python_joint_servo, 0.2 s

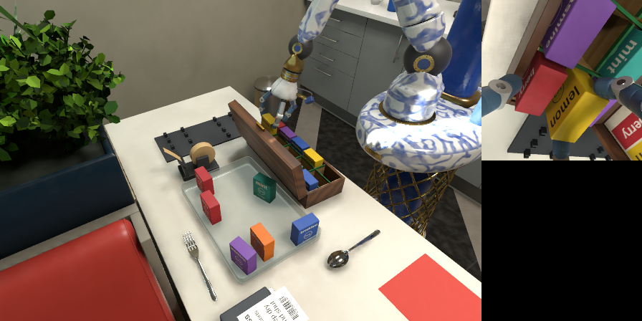R joints 63 27 17 131 10 8 -56, 357 -275 102, 28 -9 -95, 96 -5 29, 73, tips 0 -50 146, 36 20 146, -37 20 146. Torso joints 578. Base. Camera 884 426 674, -36 -66 -66, -86 51 -4
arm.servo_j([1.102, 0.466, 0.292, 2.291, 0.177, 0.144, -0.969])
arm.gripper.move(0.073)
arm.move_thumb(0.000, -0.050, 0.146)
arm.move_index(0.036, 0.020, 0.146)
arm.move_middle(-0.037, 0.020, 0.146)
torso.move(0.578)
base.move(0.000, 0.000, 0.000)

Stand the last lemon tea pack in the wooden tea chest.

arm.servo_j([1.171, 0.506, 0.342, 2.273, 0.182, 0.153, -1.001])
arm.gripper.move(0.058)
arm.move_index(0.027, 0.019, 0.145)
arm.move_middle(-0.027, 0.019, 0.145)
